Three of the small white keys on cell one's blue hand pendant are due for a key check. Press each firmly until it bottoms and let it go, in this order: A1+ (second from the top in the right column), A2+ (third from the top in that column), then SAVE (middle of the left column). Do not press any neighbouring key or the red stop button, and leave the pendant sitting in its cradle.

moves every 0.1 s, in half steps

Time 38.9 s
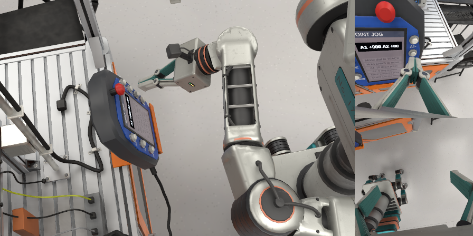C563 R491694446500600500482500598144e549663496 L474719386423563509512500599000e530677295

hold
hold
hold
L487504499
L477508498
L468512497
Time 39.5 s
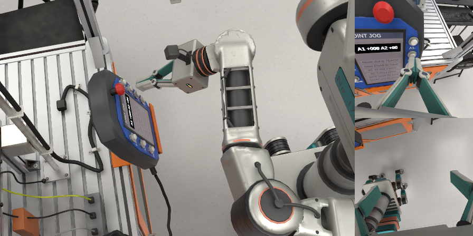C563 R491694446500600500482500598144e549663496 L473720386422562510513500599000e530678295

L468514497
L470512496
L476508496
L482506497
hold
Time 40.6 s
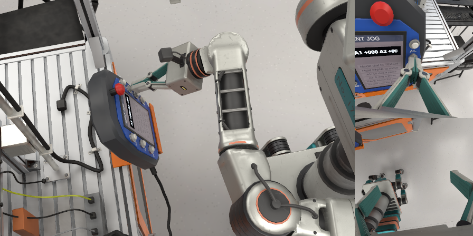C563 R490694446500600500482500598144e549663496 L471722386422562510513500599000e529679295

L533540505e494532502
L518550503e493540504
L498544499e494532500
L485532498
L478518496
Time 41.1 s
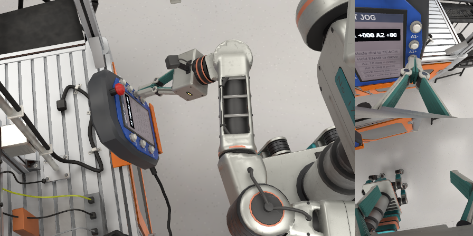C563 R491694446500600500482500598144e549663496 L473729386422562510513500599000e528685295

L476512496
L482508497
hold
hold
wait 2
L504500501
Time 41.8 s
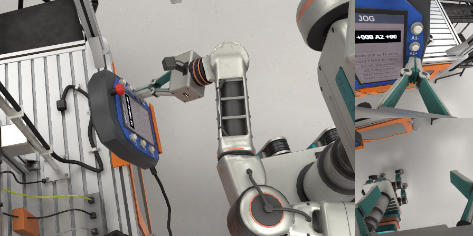C563 R491694446500600500482500598144e549663496 L471730386422562510513500599000e528686295

L520494498
L531486479e504462478
L540482451e507438452
L538478414e513414420
L534480386e521400398
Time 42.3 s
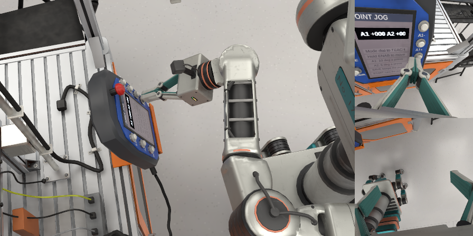C563 R491694446500600500482500598144e549663496 L476727380422562510513500599000e529679290

L525484366e533394383
L517486360e542396378
L509490369e540424385
L500496388
L486502423
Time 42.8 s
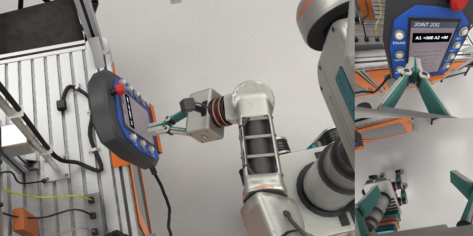C563 R491694446500600500482500598144e549663496 L480725356422562511513500599000e536662268

L475508455
L474508480
L475510493
hold
hold
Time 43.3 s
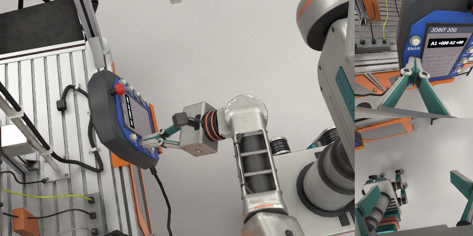C563 R491694446500600500482500598144e549663496 L477726350422562510513500599000e536663263

hold
hold
L506498500
L525492501500500500540
L548486501500500500540
L569484495500500500540
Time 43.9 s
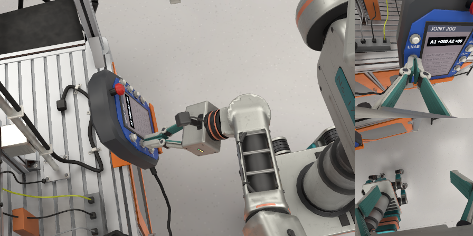C563 R490694446500600500482500598144e549663496 L479725350422562510513500599011e537661263

L583486479500500500540
L589494460500500500540
L577504449499500498540e522482461
L561508450499500498540e518492460
L537508462499498498540
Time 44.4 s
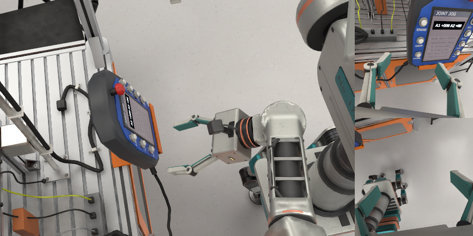C563 R491694446500600500482500598144e549663496 L494724344422562511513500599105e541656257

L519506478500500500539
hold
hold
hold
hold
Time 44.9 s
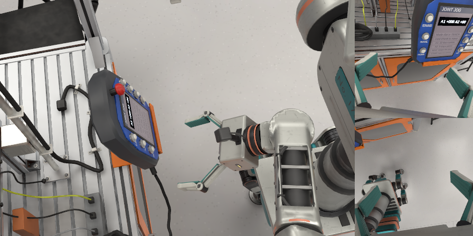C563 R491694446500600500482500598144e549663496 L497725341422562511513500599144e542656255

hold
hold
hold
hold
hold
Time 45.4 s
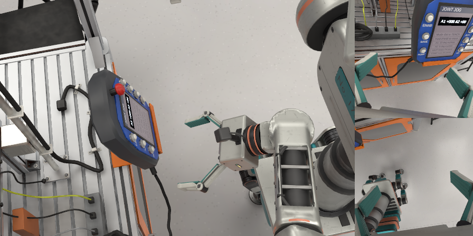C563 R491694446500600500482500598144e549663496 L497725341422562510513500599144e542656255

done
